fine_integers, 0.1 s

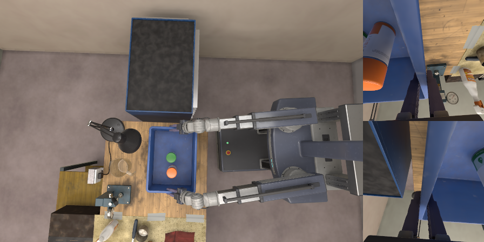R 733 -157 187, 65 -5 -76, 8 100 1, 13. L 763 217 187, 65 -6 -76, 8 100 -1, 13. Camera 679 -56 1420, -1 -11 -99, -100 4 0
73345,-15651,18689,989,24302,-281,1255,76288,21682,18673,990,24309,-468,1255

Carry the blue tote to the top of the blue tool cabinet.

73233,-15737,21823,974,24169,-289,35,76186,21688,21815,973,24144,-455,57
